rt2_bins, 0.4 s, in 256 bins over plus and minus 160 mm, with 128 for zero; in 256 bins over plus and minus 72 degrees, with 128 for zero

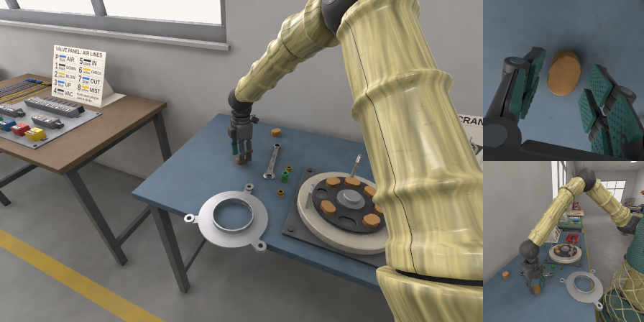R 859 -233 43, -1 -1 -100, -98 -18 1, 49. Base. Camera 133 -24 608, 75 -22 -62, -28 -96 0

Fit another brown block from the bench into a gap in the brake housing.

0 128 128 121 128 128 128 143 128 128 128
